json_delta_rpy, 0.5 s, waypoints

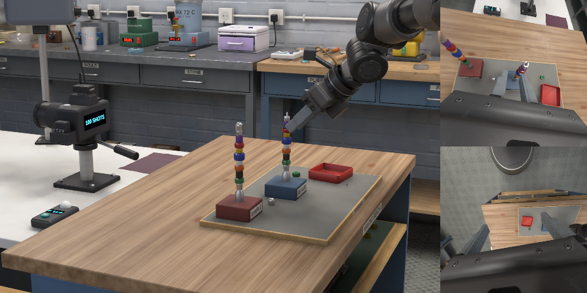R 450 -82 386, 0 0 -100, 0 100 0, 110. L 709 145 175, 67 -23 -71, -32 -95 0, 26. Camera 485 1609 517, 25 -94 -25, -97 -25 -1

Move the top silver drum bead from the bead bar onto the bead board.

{"right": {"position": {"x": -0.4, "y": -0.2, "z": 0.0}}, "left": {"position": {"x": 21.1, "y": -27.1, "z": 19.0}, "rotation": {"roll": 0.1, "pitch": 0.2, "yaw": 0.1}}}
